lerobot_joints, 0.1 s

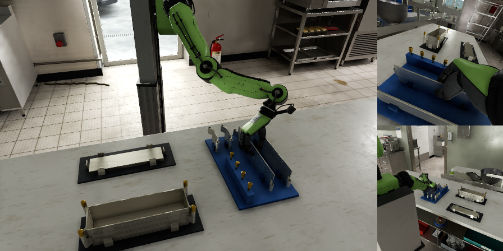R joints 30 46 50 -104 137, 381 -667 73, 11 -32 -94, -96 -30 -1, 10, tips 15 34 125, 21 59 126, 4 59 126, -12 60 122. Torso joints 825. Base. Camera 161 -1375 712, -3 80 -60, 100 4 0
{"j1.pos": 29.6, "j2.pos": 46.0, "j3.pos": 50.3, "j4.pos": -103.5, "j5.pos": 137.5, "grip.pos": 10, "thumb_x.pos": 14.8, "thumb_y.pos": 34.4, "thumb_z.pos": 124.6, "index_x.pos": 21.1, "index_y.pos": 59.3, "index_z.pos": 125.7, "middle_x.pos": 4.0, "middle_y.pos": 59.4, "middle_z.pos": 125.6, "ring_x.pos": -12.5, "ring_y.pos": 59.6, "ring_z.pos": 121.9, "t1.pos": 824.9, "forward.pos": 0.0, "left.pos": 0.0, "turn_left.pos": 0.0}

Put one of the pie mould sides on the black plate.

{"j1.pos": 29.6, "j2.pos": 46.1, "j3.pos": 50.4, "j4.pos": -103.5, "j5.pos": 137.4, "grip.pos": 1, "thumb_x.pos": 14.8, "thumb_y.pos": 39.3, "thumb_z.pos": 124.6, "index_x.pos": 21.1, "index_y.pos": 53.4, "index_z.pos": 125.6, "middle_x.pos": 4.0, "middle_y.pos": 53.9, "middle_z.pos": 125.5, "ring_x.pos": -12.5, "ring_y.pos": 53.7, "ring_z.pos": 121.9, "t1.pos": 824.9, "forward.pos": 0.0, "left.pos": 0.0, "turn_left.pos": 0.0}
